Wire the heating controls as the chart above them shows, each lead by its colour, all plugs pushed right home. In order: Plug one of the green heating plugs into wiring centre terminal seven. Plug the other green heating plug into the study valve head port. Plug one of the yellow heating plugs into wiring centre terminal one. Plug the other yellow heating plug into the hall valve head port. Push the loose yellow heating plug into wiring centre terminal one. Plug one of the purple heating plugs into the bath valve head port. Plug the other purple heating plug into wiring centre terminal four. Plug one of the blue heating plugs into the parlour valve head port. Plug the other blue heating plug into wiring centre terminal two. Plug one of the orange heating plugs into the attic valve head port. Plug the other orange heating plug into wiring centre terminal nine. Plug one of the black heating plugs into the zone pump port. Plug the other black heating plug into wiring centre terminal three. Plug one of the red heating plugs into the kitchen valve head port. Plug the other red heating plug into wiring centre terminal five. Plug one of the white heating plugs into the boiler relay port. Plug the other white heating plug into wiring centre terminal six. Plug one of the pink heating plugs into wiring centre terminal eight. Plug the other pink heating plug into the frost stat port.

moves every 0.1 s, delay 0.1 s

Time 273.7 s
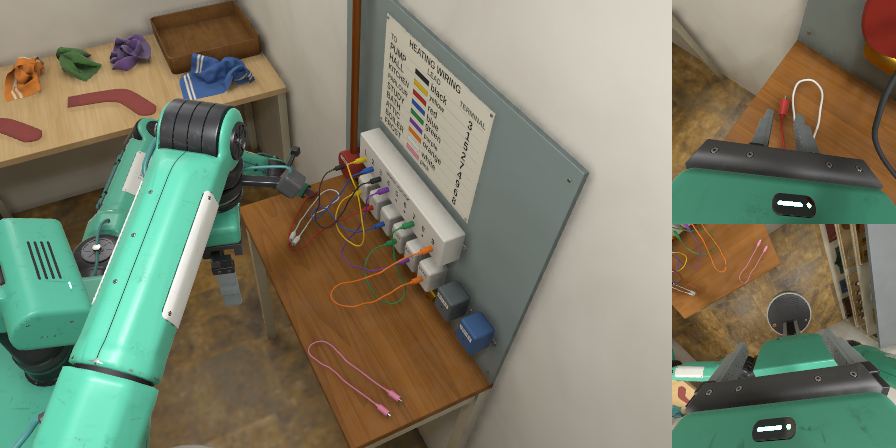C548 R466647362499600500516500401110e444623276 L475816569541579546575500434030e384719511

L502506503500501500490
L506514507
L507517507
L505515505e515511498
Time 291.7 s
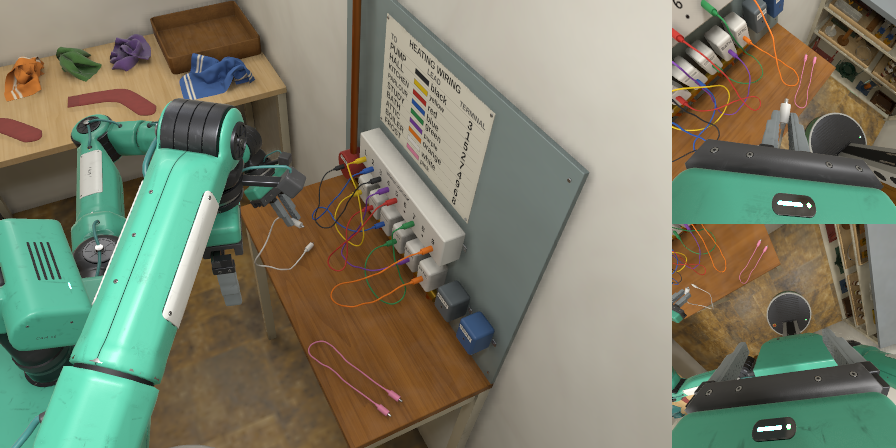C548 R466647362499600500516500401110e444623277 L475742467551579466444501417013e358712507

L521479453500487500500
L521482452499485500500
Re501500501 L521484451499484499500e568499504
L521489451500482499500
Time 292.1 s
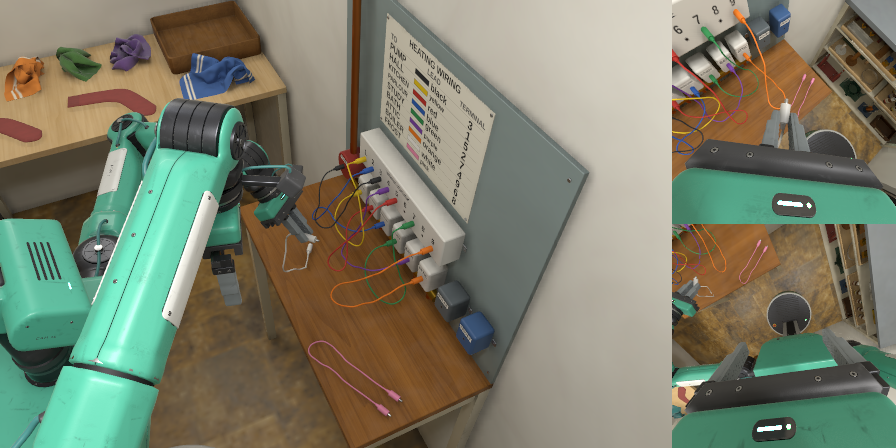C548 R466647362499600500516500401110e444623277 L485734445557579478465500406013e387714511

L521492452500481499500
L520498453500481500500
L519500456500480500500
L519505458500480499500e578491469
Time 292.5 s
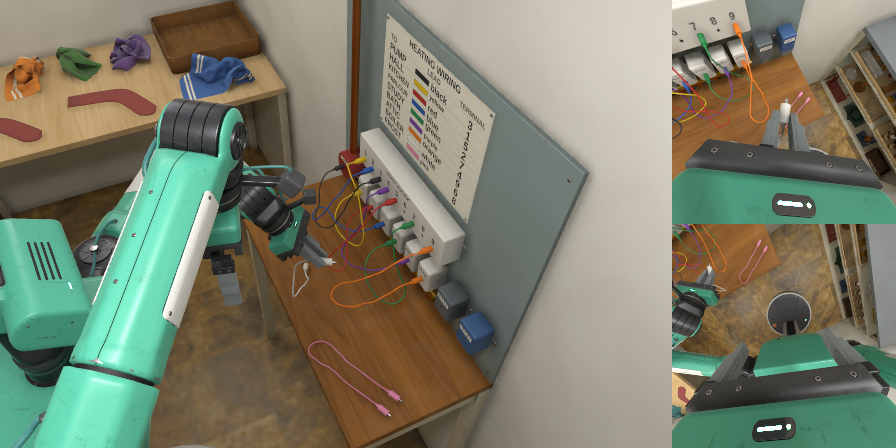C548 R466647362499600500516500401110e444623277 L494732426561579494490500400013e422711505

L519510462500481499500
L519523472500482500500
L519537482500483500500
L519547495500486500500
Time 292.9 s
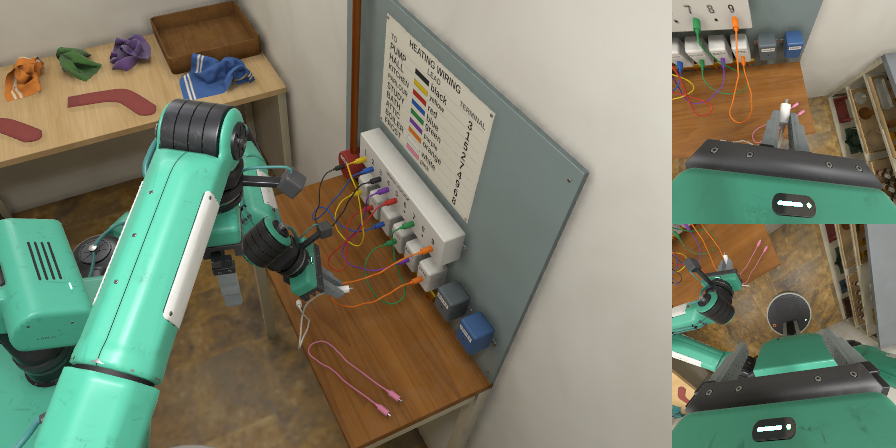C548 R466647361499600500516500401110e444623277 L502737413561579509515500401013e442710495

L517551503500490499500e510526492
L516552507499491499500e504526495
L516550508499492500500e503524495
L521549509500492500500e504524494
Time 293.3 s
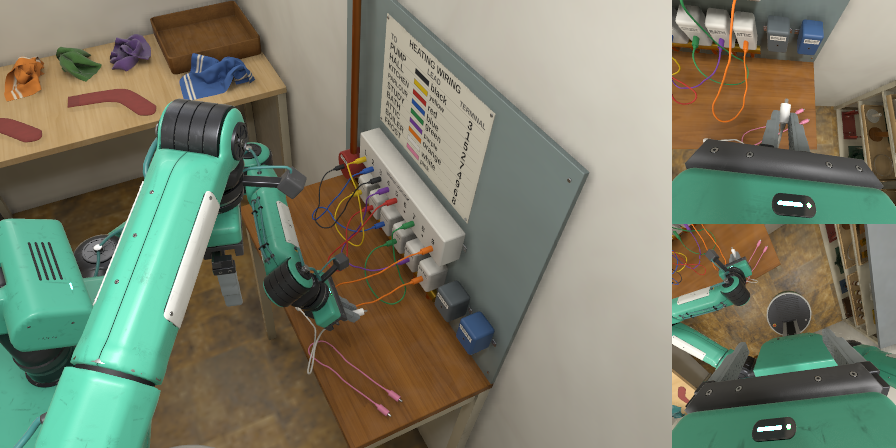C548 R466647362499600500516500401110e444623277 L511760413558579520533499406013e449723489

L526546511500494500500e503522494
L532542515500496500500e501519496
L537537518500497500500e501515497
L541530520
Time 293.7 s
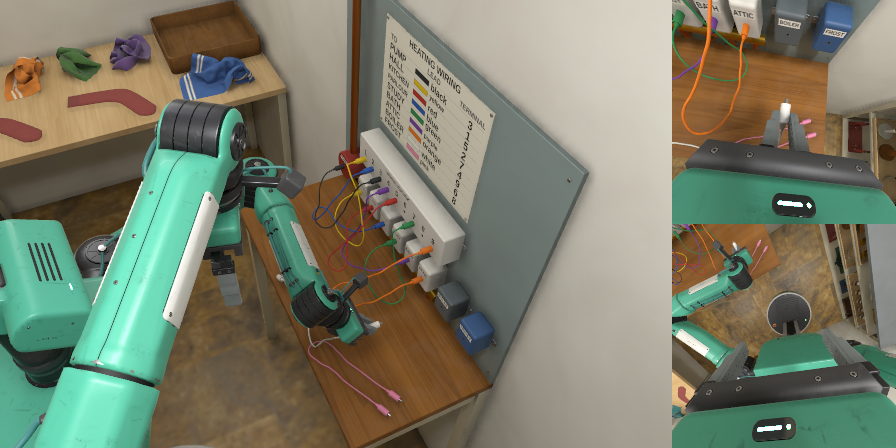C548 R466647362499600500516500401110e444623277 L523779419556579525541500409013e451731487

L542524521
L543518522
L543512521e508503492
L539506519e509499492
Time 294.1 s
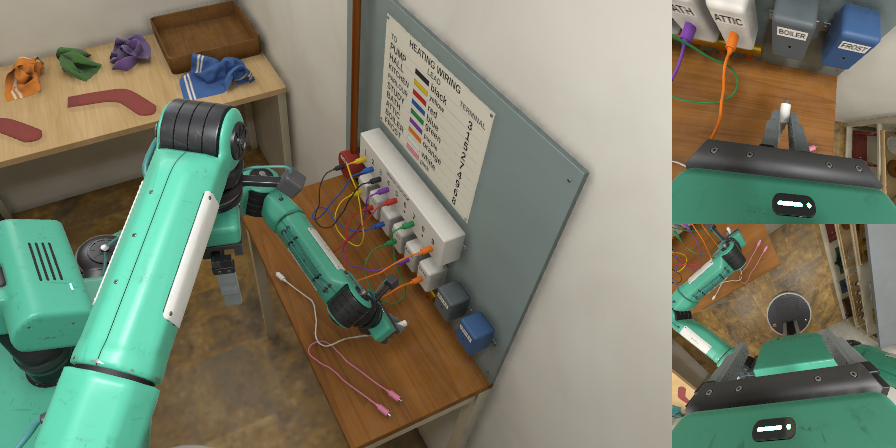C548 R466647362499600500516500401110e444623277 L539789427556579526542500409013e452734485

L532502516e508498493
L519499509
hold
hold
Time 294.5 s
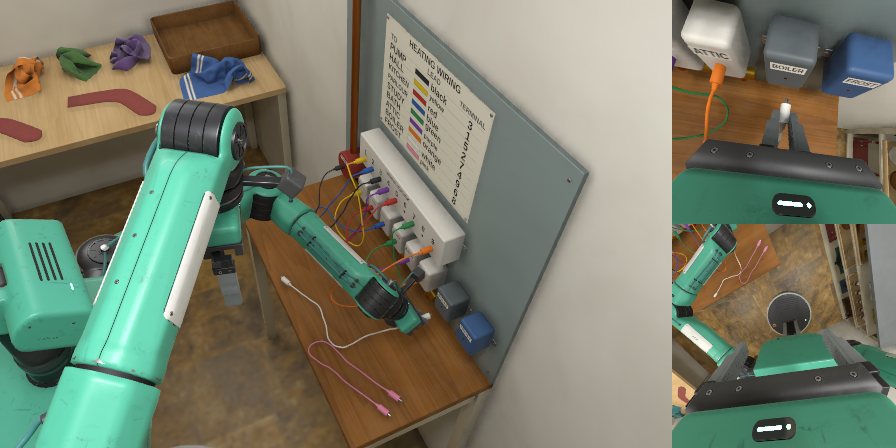C548 R466647362499600500516500401110e444623277 L552791433556579526542500409013e455734482

hold
hold
hold
L505496505499500503500
